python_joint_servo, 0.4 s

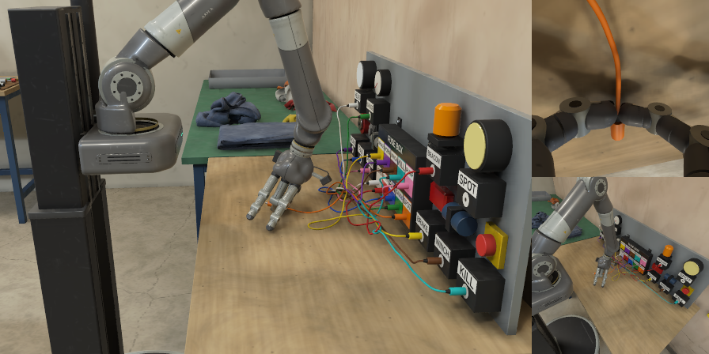R joints -9 43 2 119 6 40 107, 416 121 13, -31 13 -94, -51 -86 5, 0, tips 0 -15 156, 30 117 163, 0 8 158, -30 115 165. Torso joints 797. Base. Camera 290 -1255 573, 6 95 -32, 100 -7 -1
arm.servo_j([-0.158, 0.756, 0.038, 2.084, 0.096, 0.702, 1.870])
arm.gripper.move(0.000)
arm.move_thumb(0.000, -0.015, 0.156)
arm.move_index(0.030, 0.117, 0.163)
arm.move_middle(0.000, 0.008, 0.158)
arm.move_ring(-0.030, 0.115, 0.165)
torso.move(0.797)
base.move(0.000, 0.000, 0.000)

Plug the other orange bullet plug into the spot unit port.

arm.servo_j([-0.098, 0.601, -0.025, 2.135, 0.119, 0.810, 1.899])
arm.move_thumb(0.000, -0.011, 0.155)
arm.move_index(0.030, 0.105, 0.171)
arm.move_middle(0.000, 0.002, 0.155)
arm.move_ring(-0.030, 0.108, 0.170)
